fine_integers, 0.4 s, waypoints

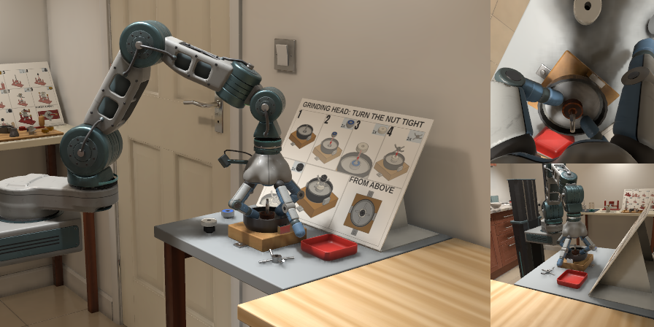R 464 -387 37, 0 0 -100, 100 -3 0, 43, tips 0 -31 128, 124 0 138, 0 31 128, -124 0 139. Base. Camera -410 -1645 523, 53 82 -22, 84 -54 0
46408,-38702,3739,-22566,-21852,51,4299,0,-3077,12781,12398,0,13818,0,3123,12752,-12362,0,13853,0,0,0

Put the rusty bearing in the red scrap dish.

46446,-38709,3559,-22476,-21952,53,3265,0,-2560,12778,12397,0,13719,0,2620,12748,-12377,0,13801,109,0,2
